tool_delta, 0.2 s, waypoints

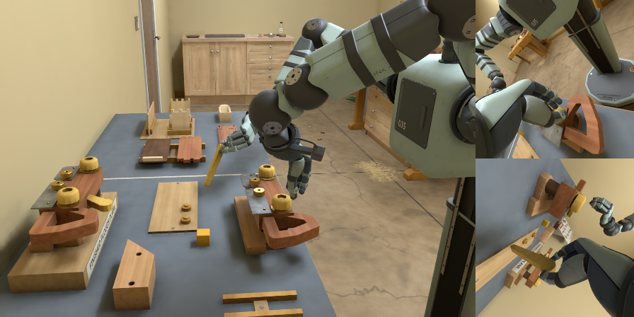R -39 373 1009, -90 38 -20, 21 0 -98, 14, tips 14 21 105, 13 58 105, 5 37 55, -8 35 49. L 114 346 701, 0 100 0, -52 0 -85, 13, tips 13 -27 104, 17 -52 105, 4 -52 105, -10 -52 102. Base. Camera 1357, 0 37 93, 100 0 0

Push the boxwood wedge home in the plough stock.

R500500500499500500486t500505499i500493498m500500500r500500500 L500500500t500500500i501500501m500500500r500501500 B500500500
